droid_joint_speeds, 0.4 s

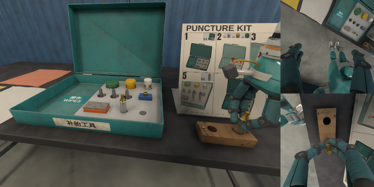R joints 78 91 -90 131 81 -65 84, 324 -320 61, 4 -1 -100, 91 -42 4, 9, tips 0 -13 145, 12 10 146, -12 14 147. L joints 130 59 -86 64 -61 115 -54, 474 233 484, 0 0 -100, 0 -100 0, 126, tips 0 75 145, 12 -74 147, -12 -74 147. Torso joints 485. Base. Head -17 29. Camera 195 -27 249, 84 -26 -48, -30 -96 0

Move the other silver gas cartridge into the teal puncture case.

[0.06, 0.05, 0.05, 0.03, 0.09, -0.06, -0.03, 1.00, 0.000, 0.000, 0.000, 0.000, 0.000, 0.000, 0.000, 0.000, 0.000, 0.00, 0.00, 0.00, 0.00, 0.00, 0.00, 0.00, 0.00, 0.000, 0.000, 0.000, 0.000, 0.000, 0.000, 0.000, 0.000, 0.000, 0.000, 0.000, 0.000, 0.000, 0.00, 0.00]
